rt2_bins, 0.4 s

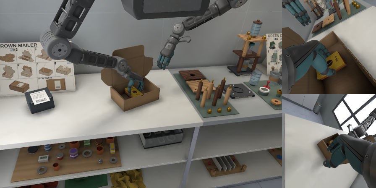R 206 -162 164, 11 7 -99, -60 80 -1, 41, tips 15 19 124, 21 75 126, 4 75 126, -12 76 122. L 157 43 50, 0 0 -100, -20 98 0, 52, tips 15 -9 124, 20 -77 125, 4 -77 125, -13 -76 121. Base. Camera -872 456 762, 77 -33 -55, -37 -93 5

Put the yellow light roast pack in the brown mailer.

0 128 128 128 128 128 128 144 128 128 128 128 128 128 128 128 128 128 128 128 128 128 128 128 128 128 81 128 142 128 128 116 128 128 118 128 128 119 128 128 128 128
